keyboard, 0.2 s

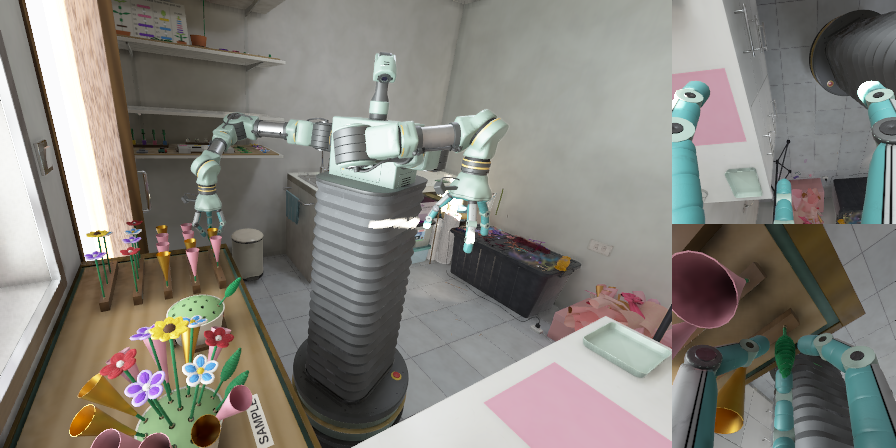R -432 476 1072, 0 100 0, 62 0 78, 33, tips 0 -25 146, 21 12 147, -21 12 147. L 323 266 698, 0 100 0, -79 0 61, 142, tips 0 82 147, 71 -41 147, -71 -41 147. Base. Camera 591, 3 36 93, 100 -8 0

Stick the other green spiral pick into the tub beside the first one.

R> f1 x18 thumb 0 11 0 index -8 -5 0 middle 10 -6 0
